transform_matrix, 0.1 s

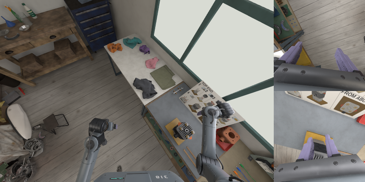R 322 -523 259, 0 0 -100, -51 -86 0, 34. L 250 201 288, 0 0 -100, 0 100 0, 94. Base. Head -2 66. Camera 219 -1 1008, 40 -1 -92, -3 -100 0
right matrix: 0.863 -0.506 0.002 0.322 -0.506 -0.863 -0.001 -0.523 0.002 0.000 -1.000 0.259; gripper: 0.034
left matrix: -1.000 0.000 0.000 0.250 0.000 1.000 0.001 0.201 0.000 0.001 -1.000 0.288; gripper: 0.094
base: 0.000 0.000 0.000
head: -0.027 1.156

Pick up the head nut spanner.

right matrix: 0.863 -0.506 0.001 0.323 -0.506 -0.863 -0.002 -0.524 0.002 0.001 -1.000 0.260
left matrix: -1.000 0.000 0.000 0.251 0.000 1.000 0.000 0.200 0.000 0.000 -1.000 0.288
base: 0.058 0.031 -0.057
